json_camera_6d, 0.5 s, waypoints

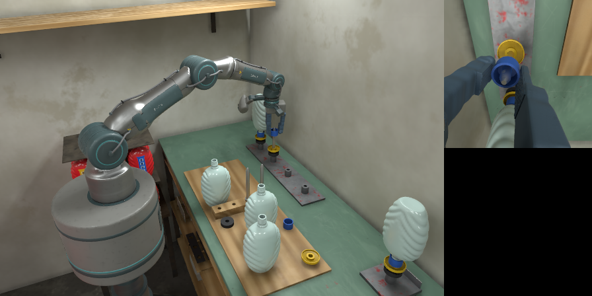R 222 -75 1542, 4 84 54, -100 7 -3, 34. Base. Camera 867, -5 -87 -49
{"arm": {"position": [0.222, -0.075, 1.542], "rotation": [0.065, 0.535, -0.843, -0.997, 0.067, -0.034], "gripper": 0.034}, "base": [0.000, 0.000, 0.000]}

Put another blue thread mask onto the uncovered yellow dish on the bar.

{"arm": {"position": [0.226, -0.020, 1.572], "rotation": [0.063, 0.533, -0.844, -0.997, 0.065, -0.033], "gripper": 0.025}, "base": [0.000, 0.000, 0.000]}
